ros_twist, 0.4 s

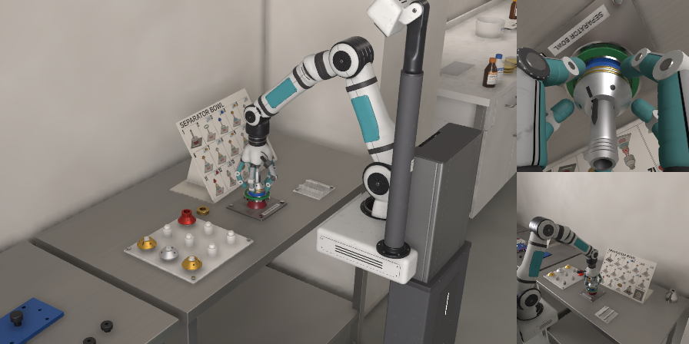R 532 -4 955, 0 0 -100, 100 4 0, 64, tips 0 -40 146, 38 -12 146, 24 32 146, -23 33 146, -38 -12 146. Base. Camera -699 1648 2007, 54 -72 -44, -80 -60 1

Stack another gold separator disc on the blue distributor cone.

twist: {linear: {x: -0.003, y: 0.010, z: 0.151}, angular: {x: 0.01, y: -0.01, z: 0.00}}
gripper: {position: 0.068}
thumb: {thumb_x: 0.000, thumb_y: -0.006, thumb_z: 0.000}
index: {index_x: 0.007, index_y: -0.003, index_z: 0.000}
middle: {middle_x: 0.004, middle_y: 0.006, middle_z: 0.000}
ring: {ring_x: -0.004, ring_y: 0.005, ring_z: 0.000}
little: {little_x: -0.007, little_y: -0.003, little_z: 0.000}
cmd_vel: {linear: {x: 0.000, y: 0.000}, angular: {z: 0.000}}
